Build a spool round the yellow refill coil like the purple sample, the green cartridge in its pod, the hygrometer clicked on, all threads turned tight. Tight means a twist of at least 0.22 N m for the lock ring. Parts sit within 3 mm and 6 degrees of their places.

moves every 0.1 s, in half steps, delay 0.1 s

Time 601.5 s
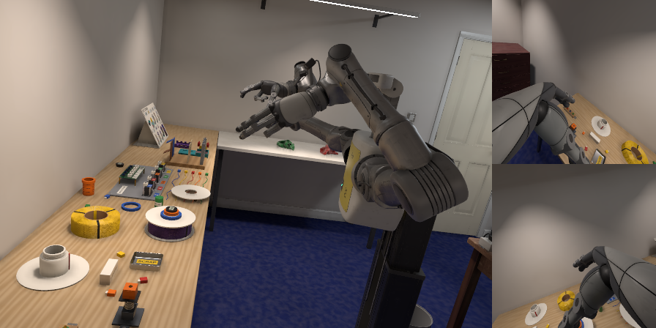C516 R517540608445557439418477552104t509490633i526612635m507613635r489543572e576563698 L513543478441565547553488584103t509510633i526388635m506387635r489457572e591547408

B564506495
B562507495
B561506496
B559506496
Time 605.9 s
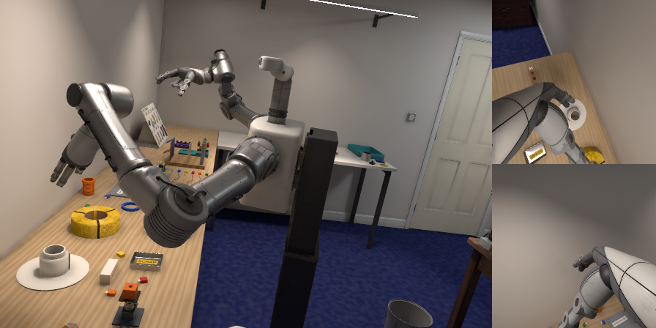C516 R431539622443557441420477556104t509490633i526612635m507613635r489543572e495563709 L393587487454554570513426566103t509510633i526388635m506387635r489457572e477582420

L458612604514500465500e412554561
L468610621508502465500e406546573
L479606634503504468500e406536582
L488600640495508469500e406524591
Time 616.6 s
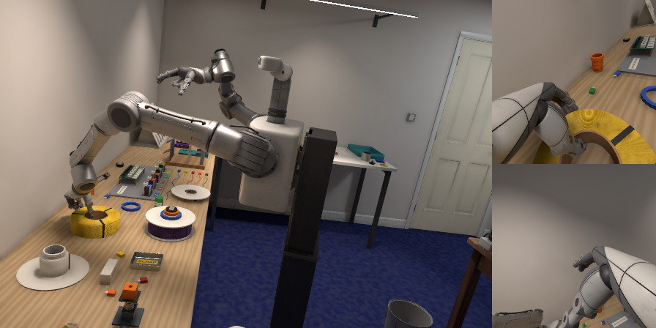C516 R431539622443557441420477555104t509490633i526612635m507613635r489543572e495562709 L365668587518594529585500447056t513486634i525413636m506413636r489456571e420553530

R479490483500496496500 L495456471502496499500t498510500i500490500m500490500e503468483
R467500476501494493500 L494448459501494497500t498511500i500489500m500489500e506458480
R453516471502492490500 L490442445501490497500t498511500i500489500m500489500
R442532465500492487500 L489440434500488496500t498511499i500489499m500489499
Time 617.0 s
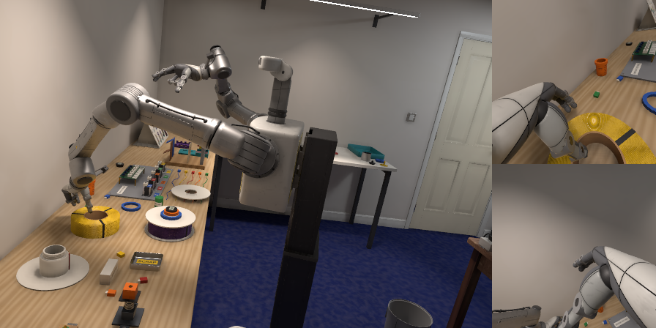C516 R427537620446559440418479553104t509490633i526612635m507613635r489543572e490561706 L364660582518594530586500449078t511496634i526402636m507402636r489456571e421546525

R437552465502492486500 L490448432500486496500t498510499i500490499m500489500
R438566467503490488500 L494458436503486496500t499507499
R443580473503490488500 L501474446503486496500m500496500
R453588480503490488500 L508486456503488496500
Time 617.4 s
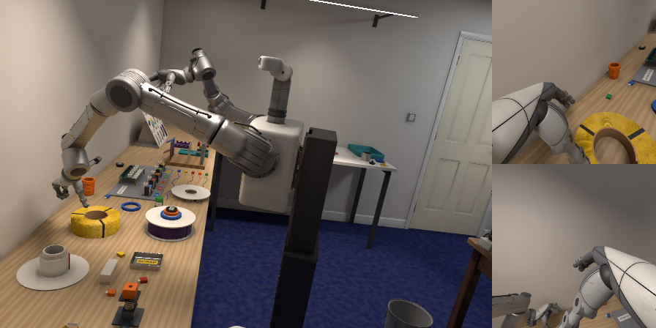C516 R414548613457565438413487547104t509490633i526612635m507613635r489543572e481567701 L362649569517593533591498458103t509510633i526388635m507388636r489456571e423535516

R462598489506492489500 L514498469503488496500
R467602496507494490500e497566493 L517506479501488497500
R470606497505494491500 L520512482501488497500
R471606496505492491500 L519514484503488496500
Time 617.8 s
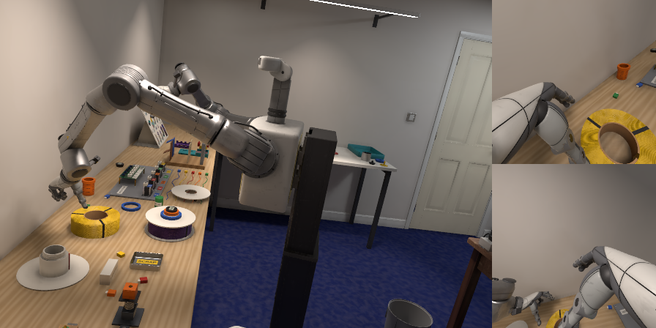C516 R405569610467571438409494541104t509490633i526612635m507613635r489543572e478578699 L364648562516592536594497467103t509510633i526388635m507387635r489456571e424533509

R471606496507492490500 L520514486503488496500
R472604493507494490500 L521514488504488498500
R472606491506494493500 L521514488504488498500
R472604491506494493500e498556481 L521514488504488498500
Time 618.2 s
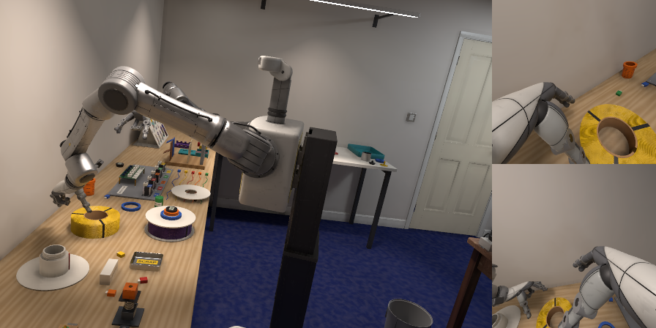C516 R398592609476576439406499535104t509490633i526612635m507613635r489543572e479590697 L367651560514591539597496475103t509510633i526388635m507387635r489456571e423536500

R473606490507494492500e496556478 L520514491504488498500
R473606490508494494500 L520514491505488497500
R474606488509494496500 L521514492505488497500
R474604488509496496500 L519514493504488498500
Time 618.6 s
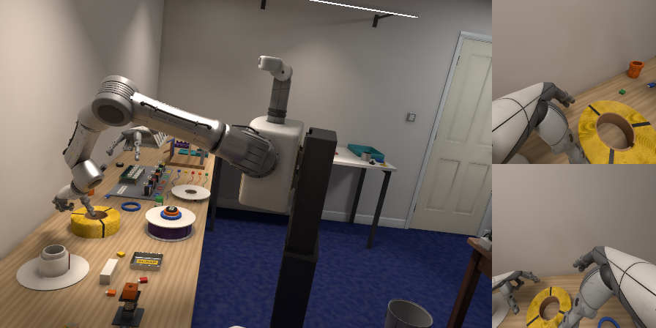C516 R392615607484580442405503530104t509490633i526612635m507613635r489543572e479601693 L371655558512590543599495484103t509510633i526388635m507387635r489456571e423542488

R474604488506496495500 L520514495504488500500
R476604487506496495500 L518514496504488500500
R476602487507496497500e490544465 L516514497504488500500
R478596486508496498500e491544462 L514512498504488500500
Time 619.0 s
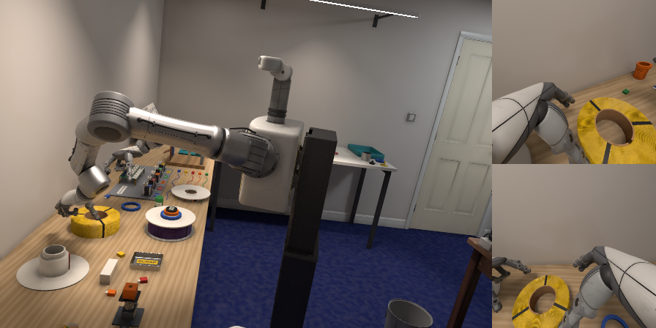C516 R387638605490583446404505527104t509490633i526612635m507613635r489543572e478609688 L374658557508588546600494493103t509510633i526388635m507387635r489456571e424551478

R483582488506496499500 L513510500504490500500
R486564489504498500500 L511506499504492500500
R492546493504498500500 L509504500503494501500
R496530495 L506502499500496500500
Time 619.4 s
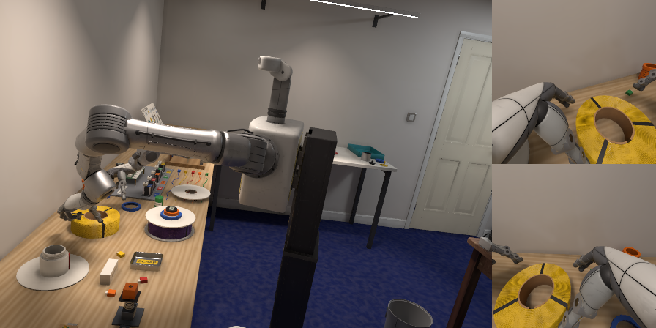C516 R383656602493586449403506524104t509490633i526612635m507613635r489543572e476617681 L376660556505587549600494500103t509510633i526388635m507387635r489456571e425557473

R499514498 L505500502500498500500
hold
hold
hold
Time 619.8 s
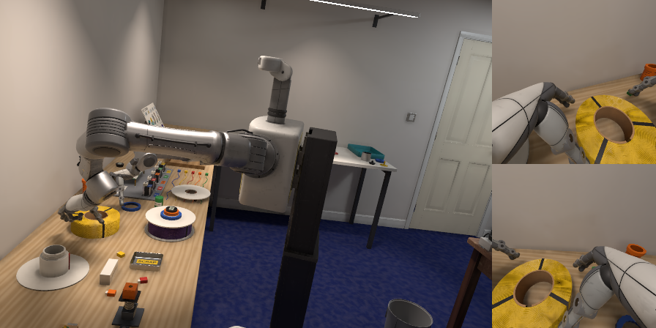C516 R382661601493586450403505523104t509490633i526612635m507613635r489543572e476618680 L377661556504587550600494502103t509510633i526388635m507387635r489456571e425558472

hold
hold
R503496501
L504498503
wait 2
R502502499 L502504499
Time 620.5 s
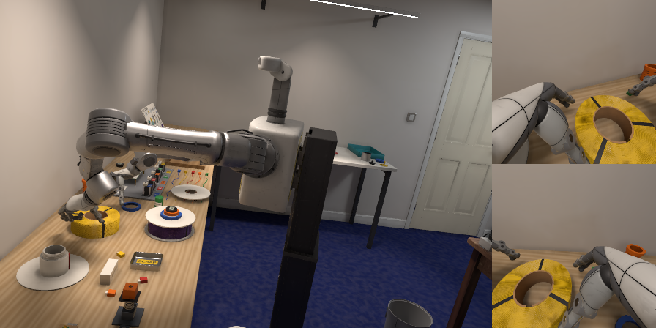C516 R382661602493586450403505523104t509490633i526612635m507613635r489543572e476618680 L377661557504587550600494502103t509510633i526388635m507387635r489456571e425558472

R502510499 L502510499
R502520499 L502520499
R502528499 L502526499
R502530499 L502528499
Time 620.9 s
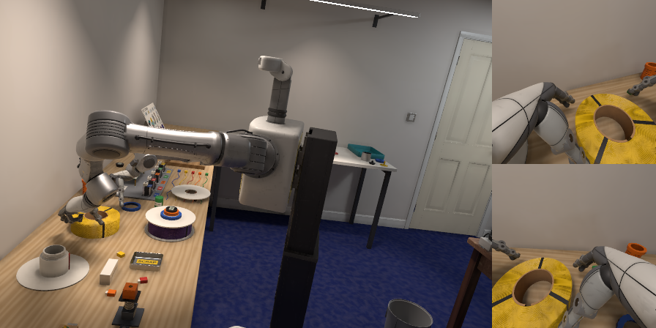C516 R382663601493586450403505523104t509490633i526612635m507613635r489543572e476619679 L377663557504587550600494502103t509510633i526388635m507387635r489456571e425560472

R502530499502500499500 L502528499
R502528499 L503528501
R504526498 L503528501
R504522500 L503522501
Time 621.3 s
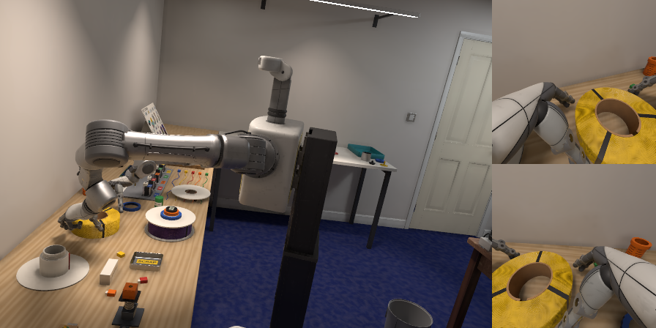C516 R381670601493587451403506523104t509490633i526612635m507613635r489543572e477621678 L377670556504587550600494502103t509510633i526388635m507387635r489456571e424566473

R502514499 L504514503
R500504487 L504504514e491506519
R499500474 L506500526e489504527
R498498468 L507498534e486504531
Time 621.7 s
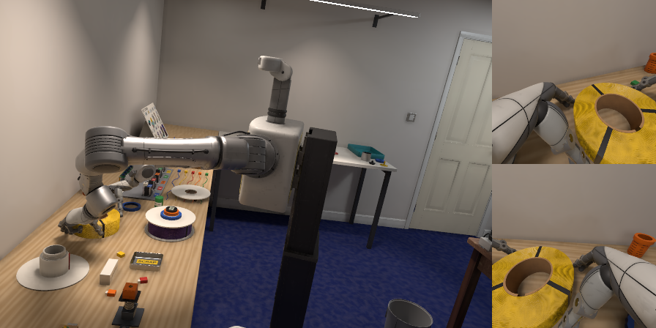C516 R382673600493587451403506523104t509490633i526612635m507613635r489543572e477623676 L377673558504587550600494502103t509510633i526388635m507387635r489456571e424569474

R498496468 L506498532
R501494478 L504494522
R503492483498500501500 L506490517
R502484486t501505502i503495502 L505482515t501495502i503504501
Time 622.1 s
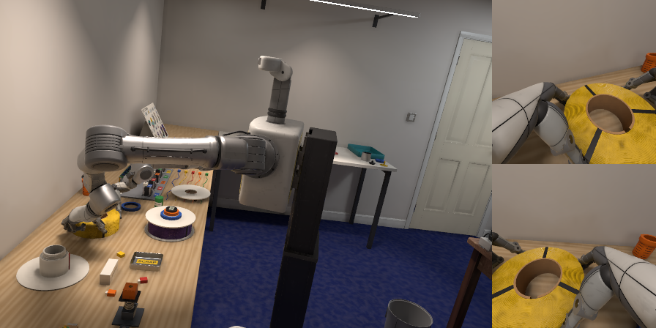C516 R381673596493587451403506523104t508486632i523616634m507613635r489543572e475623673 L377674562504587549600495502103t508514632i523385634m507387635r489456571e422570478

R503472488t501506502i504494502 L506472513t501494502i504505502
R505460487i504493503e491492495 L506462513t501492502
R506456489t501507502i504491503e491492495 L508458512t501491503i505507503
R503462488t501507502i505490503 L506464513t501490503i505509503
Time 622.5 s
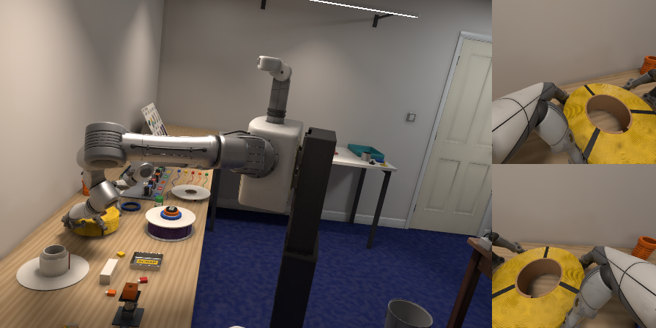C516 R381670596493587451403506524104t508487632i522617633m507613635r489543572e474622674 L377670562504587550600494502103t508515631i523382633m507387635r489456571e423567477

R503472488t501508502i505489504 L506476513t502488504i505510504
Rt501509503i506489504 L504484514500500500500t501489503i505511504
Ri506488504 Lt501489503i505512504
R503490488t501511503i506487504 Lt502487504i505512504
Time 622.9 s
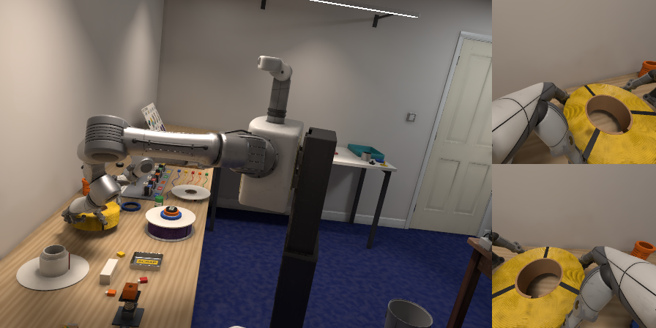C516 R381666596493587451403506524104t508486632i523617633m507613635r489543572e474621674 L377665562503587550600494503103t508514632i524383633m507387635r489456571e423563476

Rt502512504i507486504 Li505513504
Rt502512504 L508492512t502485504
R502486481t502513504i506485505 L508488507i505514504
R503480474i506484505 L507482501500500500500t502484505i505515505
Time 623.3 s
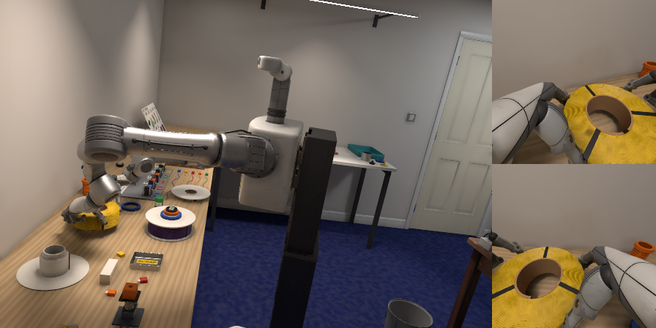C516 R381665596493587451403506525104t508486632i525616633m507613635r489543572e474621674 L377665562503587550600494503103t508514632i525384633m507387635r489456571e423563476

R502468462499494503500t502514504i505482505 L508472489t502484504i505517505
R499460452498492501500t502514504i505481505 L508462479500498500500i504518505
R500448438500490500500t502515504i505481505 L509450467500496500500t503481505i504519505
R499440428501490502500t502516504i505480505 L508442456500496500500t503478507i504520506
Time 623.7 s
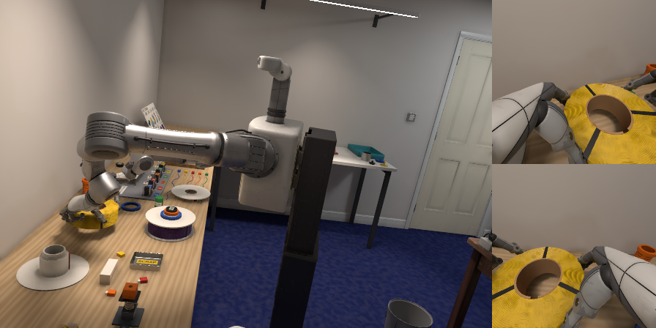C516 R380661591494587451403506523104t508487632i526616633m507613635r489543572e471619672 L377661557502587550600494506103t508516630i526383633m507387635r489456571e425559472

R498434419499490503500i504480505 L509438449500496500500t503476507i504521506e528444465
R498434415498488501500t502517504i504479505 L509438445500496500500t504474507e530444466
R499440412498488501500 L510444440500496500500i503522506e535450462
R499448408501488502500t502518505 L508452437500496500500i503523506e537458461
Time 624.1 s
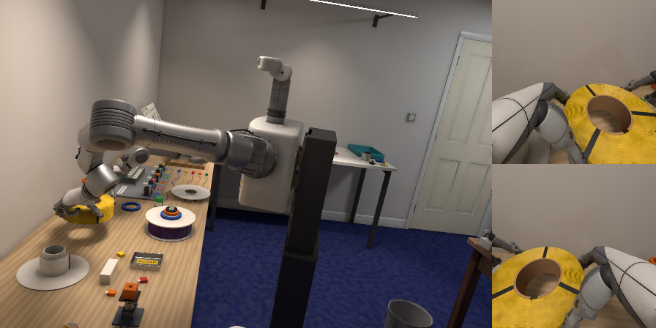C516 R379650578496587451402506518104t508487632i526616634m507613635r489543572e463614665 L378650544499587550599494511103t508517630i526383633m507387635r489456571e432549462

R501460402500488500500i504480505 L509464434500494500500t503477506i503525506e536468463
R499468399498488501500t503519505i504481505 L507472430500494500500t503479506i502526506
R500480396498488501500 L505484427498494501500t503481506i502527507
R501490394499488503500t503520505e472494412 L505492425498494501500t502484505i502529507
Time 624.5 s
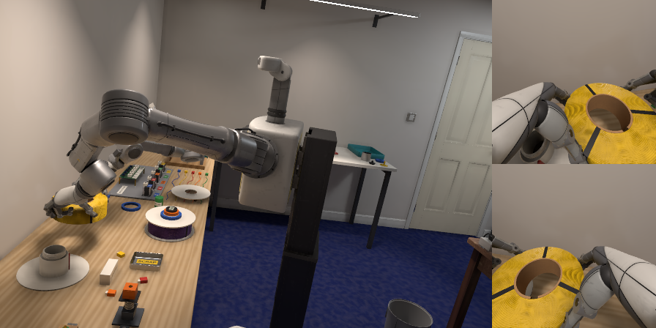C516 R377643561500587451401506512104t508488632i526617633m507613635r489543572e456609653 L379643527497586551598494517103t508515630i526382633m507387635r489456571e442542450

R501496394499488503500i504480505e477498409 L507498426498494501500t502487505i502530507
R501500394499490503500 L507502426500494500500t502488504i502530507
R501504394499490503500t503521505 L508508428500494500500t501489504i502530506
R500508396499490503500 L509512430500496500500t501489504i502529506
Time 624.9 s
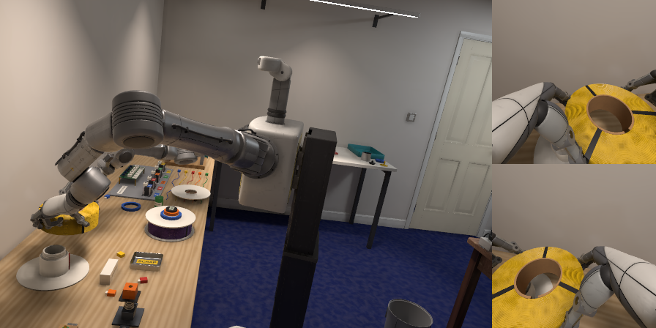C516 R376644542503587451400507505104t508488632i526617633m507613635r489543572e451608637 L379644508493586550597494523103t508518629i526386634m507387635r489456571e452542441

R500512405499492503500t503522505 L507516439500496500500t501491504
R501514418497494504500 L506518451500498500500t501492504i502529505
R504512434497494504500t503523505 L507518468500500500500t501492504i502528505
R504508447e496480444 L507514481t501492504
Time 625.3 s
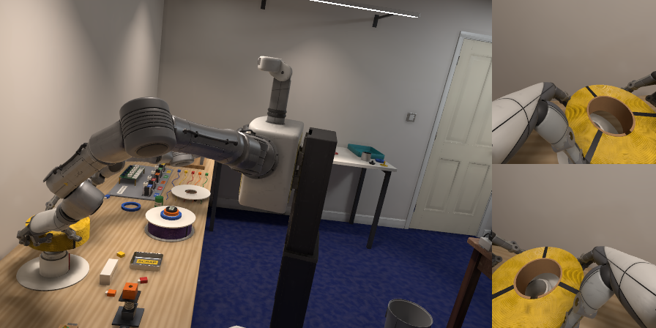C516 R375649525507587451400507500104t508487632i526616633m507613635r489543572e449606621 L379648490490586550596495529103t507522627i525388635m507387635r489456571e458543435

R505504463t503524505e495476460 L507508497499502498500t501492504
R506500475e497484470 L506506508t501492504
Rt504525506e499492478 Li503526505
Li503525504
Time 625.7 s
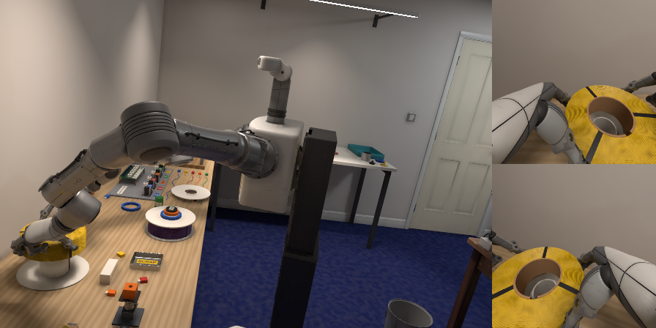C516 R374652519507587451400507498104t508487632i526616633m507613635r489543572e449604616 L379651485489587549595495531103t507522627i525389635m507387635r489456571e460545434

Rt504526506 Li504524504
Rt504527506
R507490486499500503500t504529506i502483504 Li505519503
Rt504529506 Lt501491504i505517503
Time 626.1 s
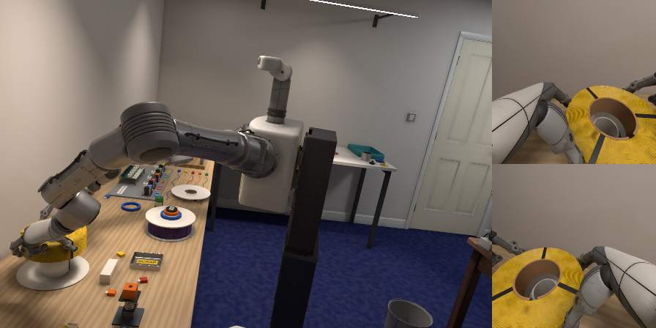C516 R374652519507587451400507497104t508486632i528615634m507613635r489543572e449604616 L379651484489587549595495531103t507523627i524394637m507387635r489456571e459545434

R507492486499504503500t504529506 L507498523500508500500i505516503
R507494486499506503500i501482504e498488481 L505500524500510500500i505515503
R507500488498508501500e497486484 L503506525502512499500i506514502
R507506488e498490481 L503512525502512499500i506514502
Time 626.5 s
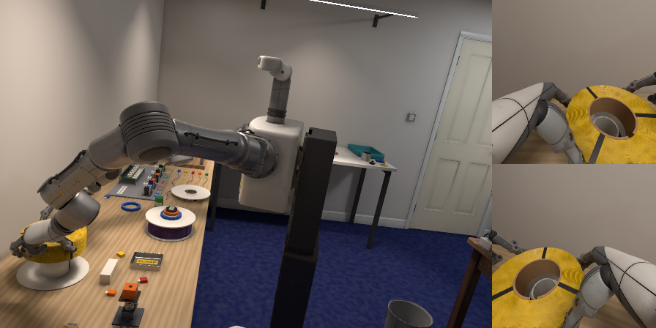C516 R375653519506587452400506498104t508487632i527615634m507613635r489543572e449603616 L379652484490587548595495529103t507521628i525393636m507387635r489456571e459545434

R507514486498506501500e501492478 L502518523i506514502
R507516486t504529506e502496475 L504522522i506513502
R506514484t504530506e502494475 L508520521i506512502
R506512484e501492473 L508516521i506510502
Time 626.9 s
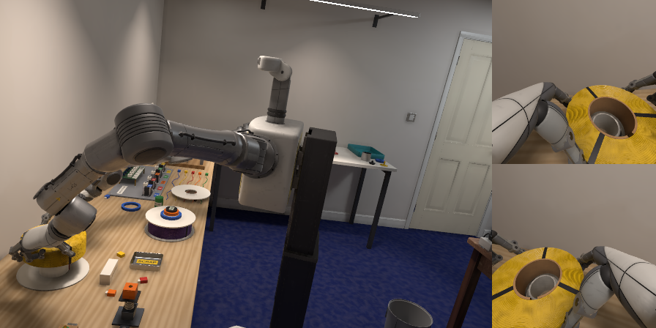C516 R375657520505587451400506501104t508487632i526615634m507613635r489543572e448602616 L378657485492587549596494527103t508520628i525391636m507387635r489456571e456548435

R507504486i501483505e500490476 L507512523i507509502
R507500486e500490476 L507506523i507508502
Rt504528505 L507500523i507507501
R505492487498502501500i501481505 L507496523i507507501
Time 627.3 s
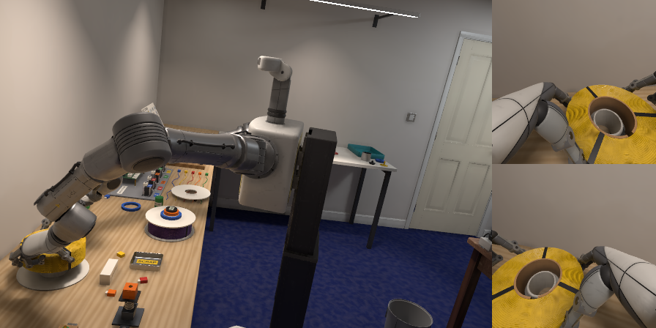C516 R375661519505587451400506501104t508488632i526617633m507613635r489543572e448601616 L378660484492587549596494527103t508518629i526390636m507387635r489456571e456551435

R507490486t504527505 Li507506501
Li507505501
Rt504528505
Rt504529505 Li507504501
R507496486 L504500522
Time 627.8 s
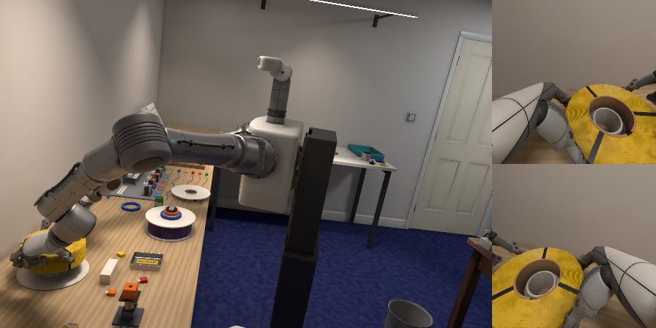C516 R375661520504587451400505501104t508488632i526615634m507613635r489543572e448601616 L378661485493587549596493526103t508517630i526388635m507387635r489456571e456551435

R508504485t504529505e501494473 L506506522i507503500
R508514483t504529505e501490469 L506518522
R508520483t504529505e502492466 L505526520
R508524483t504530505e503494463 L503528521i507503500
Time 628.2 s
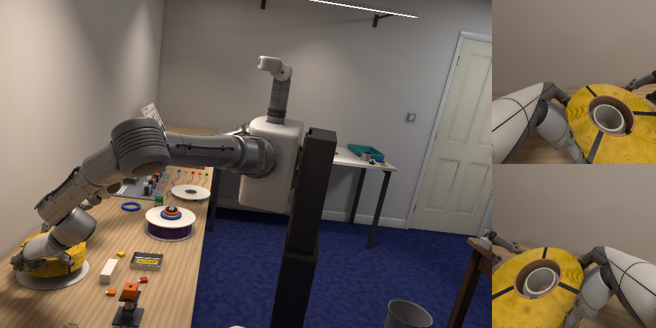C516 R375665520504587451400505501104t509488632i526616634m507613635r489543572e448601615 L379664485493587549596493526103t508516630i526387635m507387635r489456571e455554435

R507522486e505504464 L503526521
R507514486 L504520522
R508510485 L506514522i507502500
R508504485 L506506522
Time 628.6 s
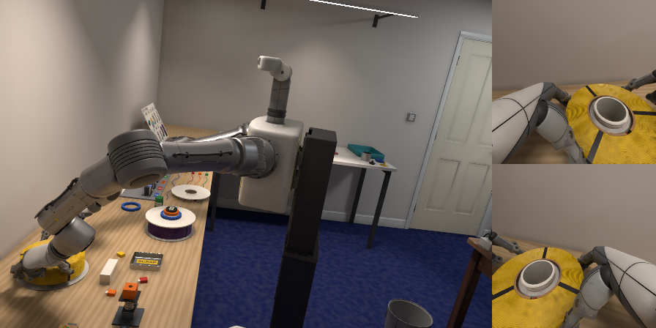C516 R374670519504587451400505501104t509488633i526616634m507613635r489543572e448601613 L378670485493587549596493526103t508516630i526387634m507387635r489456571e454560434

R508498485 L505502520
R508494485t504529505 L503498521
hold
hold
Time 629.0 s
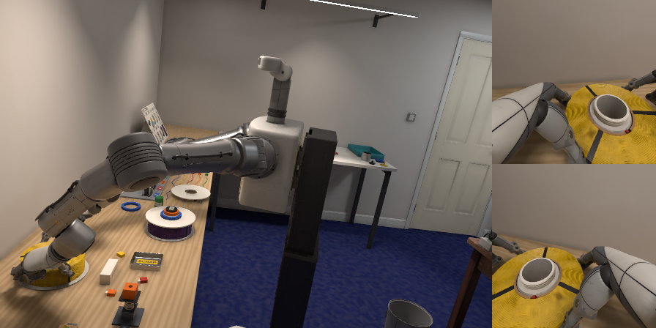C516 R375672520505587451400506501104t509489633i526616633m507613635r489543572e449602612 L379672485493587550596493526103t508515630i526386634m507387635r489456571e454562434

R506494495t504528505 L505496511i506502500
R505494506 L506496499
R502494514t504527505i502482505 L507496490
R502494519 L507494486
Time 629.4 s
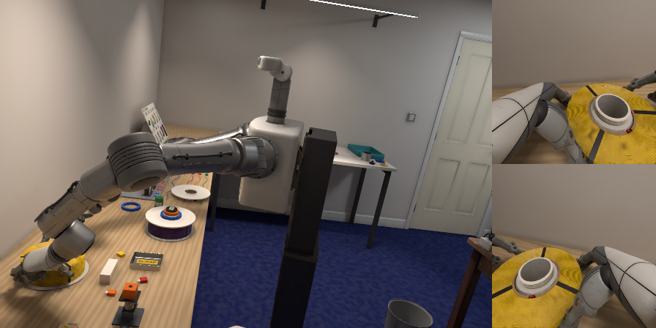C516 R375672521505587451400506501102t509495634i527612635m507613635r489543572e449602613 L379672484493586550596493525103t508515630i528387634m507387635r489456571e454561434

R501490513t503518503 L507488490t500497502i503500499
R503482505t501509501i500494501 L504482498t500496502i502498498
R499468503t500502500i499498500 L500470504i501496498
R496454506500502500500t500497499i499501499 L493458510499504503500i501495498
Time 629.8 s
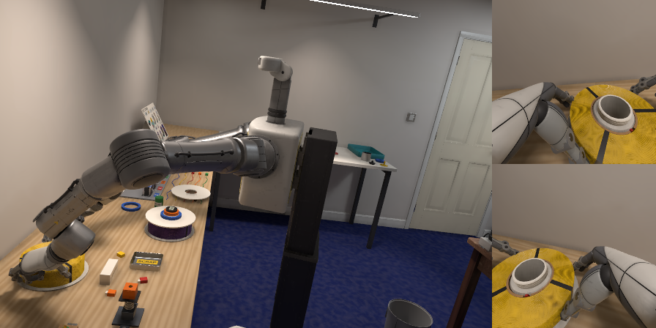C516 R374670523504587451400506501082t511508637i527600638m507613635r489543572e448601616 L379670482493587549597493525103t509511633i530389635m507387635r489456571e455560434

R497442517500504500500t499494499i499503499 L491444518499506503500i500495497
R497438530500506500500t499492499i499510498 L489438527500506500500i499494497
R501440548500508500500t498488498i499511498 L491440542500506500500i497497499
R507448563500508500500t498489497 L494448558498508501500i497499500
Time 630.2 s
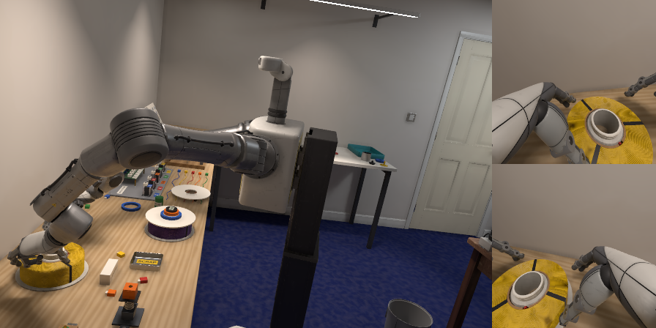C516 R373659527502587451400505505093t510500636i526607636m507613635r489543572e446595621 L377659486494586550597494522103t509510633i528388635m507387635r489456571e453550437

R518460576500508500500t499492498i500503499 L505462573497510499500
R528474588502508499500t499495499e506486588 L513474584499510498500i499500500
R540486599502508499500e515494597 L523486595500510500500
R547496604501508497500 L530494601500510500500
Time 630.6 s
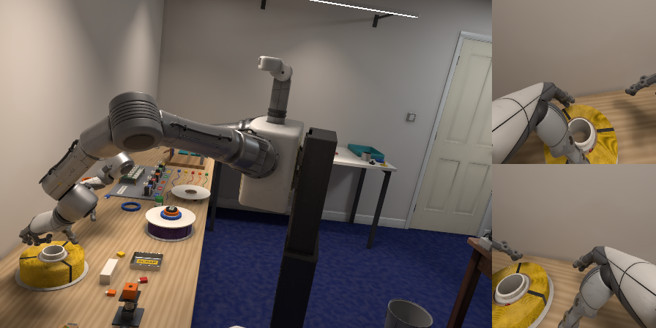C516 R376651544499587451401505511104t509491633i526611635m507613635r489543572e445589638 L377652501497587549599494515103t509510633i526387635m507387635r489456571e449543443

R548500608501508497500 L532498602498510501500
R548500608502508499500 L530500603498510501500
R548500608502510499500 L531498605500508500500e459520539
R548500608501510497500 L531496605500508500500
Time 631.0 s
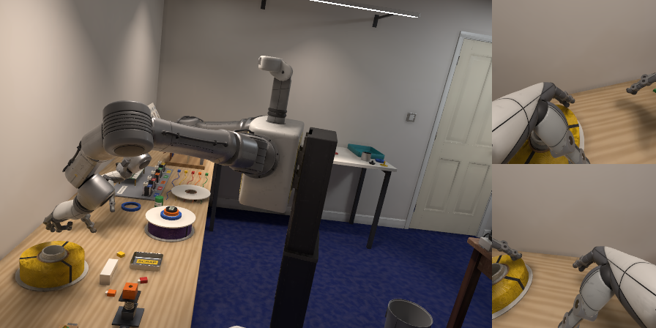C516 R385651566495587452402504518104t509490633i526611635m507613635r489543572e451587660 L383652523501588548600495508103t509510633i526388635m507387635r489456571e445548446

R548500608501508497500 L530496603500510500500
R547500606502508499500 L532498602500510500500
R549500605502508499500 L530498603501510502500e454518561
R549500605501508497500 L530498603499510503500
